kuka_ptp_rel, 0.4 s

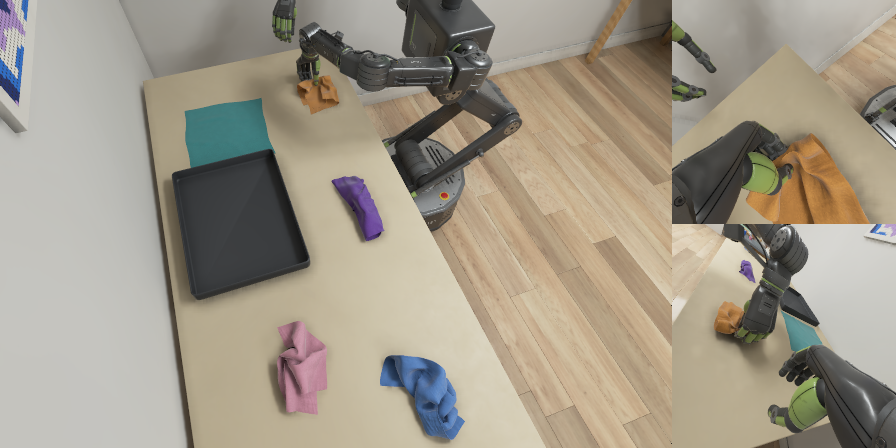R joints 103 74 -98 92 128 -61 -50, 483 -327 884, 7 16 -98, 50 85 17, 43, tips 15 17 124, 21 76 125, 4 76 125, -12 76 122, -28 78 109. L joints 97 -5 -99 69 106 -67 -19, 446 -134 804, -1 33 -94, 0 94 33, 1, tips 16 -42 122, 21 -58 124, 4 -59 124, -12 -55 122, -28 -57 109. Torso joints 259. Base. Camera 789 1081 1835, -17 -49 -85, -95 33 0

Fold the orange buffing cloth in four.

R: GRIP(43.6)
L: PTP_REL {A1 -0.47, A2 -0.46, A3 0.64, A4 -0.42, A5 -0.72, A6 -0.44, A7 0.26}
L: GRIP(0.0)
